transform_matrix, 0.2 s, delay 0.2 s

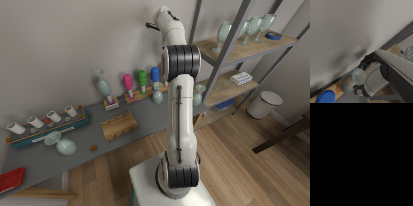R 727 -339 323, 0 -1 -100, 49 -87 1, 68, tips 21 22 177, 34 110 178, 9 112 178, -14 61 79, -31 59 72. Base. Camera 12 121 763, 58 -28 -76, -44 -90 0
matrix: 0.869 0.494 0.000 0.727 0.494 -0.869 -0.008 -0.339 -0.004 0.007 -1.000 0.323; gripper: 0.068; thumb: 0.021 0.022 0.177; index: 0.034 0.110 0.178; middle: 0.009 0.112 0.178; ring: -0.014 0.061 0.079; little: -0.031 0.059 0.072
base: 0.000 0.000 0.000

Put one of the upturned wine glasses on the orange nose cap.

matrix: 0.870 0.494 -0.001 0.727 0.494 -0.870 -0.007 -0.338 -0.005 0.006 -1.000 0.322; gripper: 0.042; thumb: 0.022 0.034 0.175; index: 0.034 0.104 0.178; middle: 0.009 0.106 0.177; ring: -0.014 0.062 0.079
